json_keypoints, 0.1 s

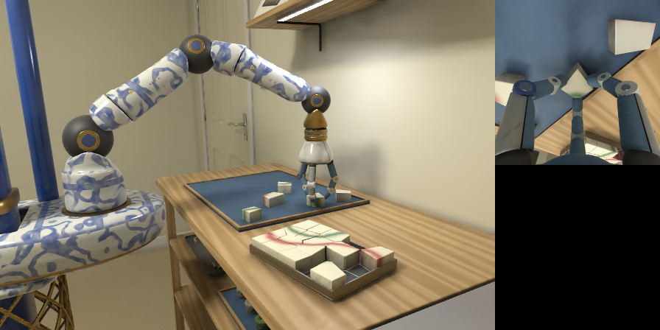R 602 -158 40, 0 1 -100, 20 -98 -1, 35, tips 0 -25 146, 21 12 146, -23 13 146. Base. Camera 64 -911 310, 40 89 -19, 91 -42 -4
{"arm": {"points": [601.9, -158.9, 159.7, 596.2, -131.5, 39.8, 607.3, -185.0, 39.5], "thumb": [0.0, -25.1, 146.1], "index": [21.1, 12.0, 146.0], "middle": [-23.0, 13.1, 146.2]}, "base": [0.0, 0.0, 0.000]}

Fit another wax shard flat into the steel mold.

{"arm": {"points": [601.5, -158.7, 177.1, 597.4, -138.6, 57.2, 605.5, -177.6, 57.0], "thumb": [0.0, -20.0, 144.1], "index": [14.3, 7.9, 143.0], "middle": [-15.8, 8.9, 143.6]}, "base": [0.0, 0.2, 0.000]}
